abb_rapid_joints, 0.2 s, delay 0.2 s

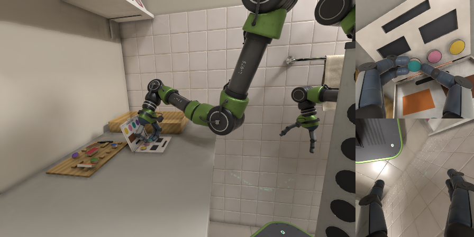R joints 4 -47 136 -1 -110 -4, 175 -226 738, 31 0 -95, 95 0 31, 126, tips 0 -75 146, 12 74 147, -12 74 147. L joints 15 13 97 -44 -106 -103, 503 412 809, 0 3 -100, -27 96 3, 19, tips 0 19 129, 12 -17 131, -12 -17 131. Torso joints 560. Base. Camera -248 741 1130, 81 -52 -26, -56 -83 -5
T_ROB_R: MoveAbsJ [4.0,-47.2,135.7,-1.3,-110.2,-4.0], vmax, fine, tool0;
T_ROB_R: g_MoveTo 126.1;
T_ROB_R: Set_thumb [0.0,-74.9,145.6];
T_ROB_R: Set_index [11.5,73.7,146.7];
T_ROB_R: Set_middle [-11.5,73.7,146.7];
T_ROB_L: MoveAbsJ [14.8,13.3,97.2,-43.6,-105.5,-103.0], vmax, fine, tool0;
T_ROB_L: g_MoveTo 19.4;
T_ROB_L: Set_thumb [0.0,19.4,129.2];
T_ROB_L: Set_index [11.5,-17.2,130.9];
T_ROB_L: Set_middle [-11.5,-16.9,131.0];
Set_torso [559.8];
Set_base [0.0,0.0,0.0];

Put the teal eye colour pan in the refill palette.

T_ROB_R: MoveAbsJ [4.0,-47.2,135.7,-1.3,-110.2,-4.1], vmax, fine, tool0;
T_ROB_R: Set_index [11.5,73.6,146.8];
T_ROB_R: Set_middle [-11.5,73.6,146.8];
T_ROB_L: g_MoveTo 24.9;
T_ROB_L: Set_thumb [0.0,21.6,130.3];
T_ROB_L: Set_index [11.5,-20.3,130.9];
T_ROB_L: Set_middle [-11.5,-20.0,131.0];
Set_base [0.1,0.0,0.0];
